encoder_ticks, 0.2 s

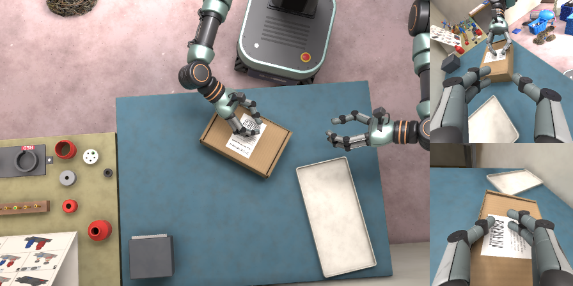R joints 36 2 58 61 -76 -6, 673 -66 955, 30 82 -48, 94 -18 28, 20, tips 0 -19 145, 12 18 146, -12 18 146. L joints 45 12 57 72 -97 -19, 649 137 1049, 8 -88 -47, -89 15 -43, 36, tips 0 27 145, 12 -26 147, -12 -26 147. Torso joints 771. Base. Camera 929 -119 2161, -15 -4 -99, -25 97 0
2456,2075,2711,2741,1187,1977,20,0,-19,145,12,18,146,-12,18,146,2562,2182,2699,2862,943,1833,36,0,27,145,12,-26,147,-12,-26,147,771,0,0,2048

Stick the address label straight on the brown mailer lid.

2464,2061,2676,2735,1206,1957,21,0,-20,146,12,18,146,-12,18,146,2561,2182,2701,2861,943,1834,36,0,27,145,12,-25,147,-12,-26,146,771,0,0,2048
